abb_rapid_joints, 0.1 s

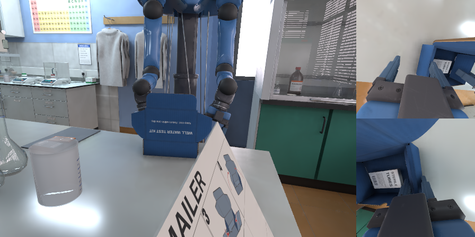R joints 3 8 81 12 -76 3, 541 -191 842, 26 19 -95, -10 -97 -22, 31. L joints -11 21 68 17 -72 5, 599 52 869, 23 -33 -91, -10 -94 32, 80. Torso joints 779. Base. Camera 1396 -112 1167, -96 4 -26, 4 100 3
T_ROB_R: MoveAbsJ [2.5,8.5,81.3,11.9,-75.7,3.2], vmax, fine, tool0;
T_ROB_R: g_MoveTo 30.7;
T_ROB_L: MoveAbsJ [-10.9,20.6,67.9,17.2,-71.7,4.5], vmax, fine, tool0;
T_ROB_L: g_MoveTo 80.1;
Set_torso [779.4];
Set_base [0.0,0.0,0.0];

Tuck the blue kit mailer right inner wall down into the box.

T_ROB_R: MoveAbsJ [-1.5,11.0,77.2,3.6,-77.0,7.2], vmax, fine, tool0;
T_ROB_R: g_MoveTo 30.0;
T_ROB_L: MoveAbsJ [-12.1,21.4,64.6,14.5,-69.7,5.7], vmax, fine, tool0;
T_ROB_L: g_MoveTo 79.6;
Set_torso [778.2];
Set_base [-0.2,0.1,0.0];
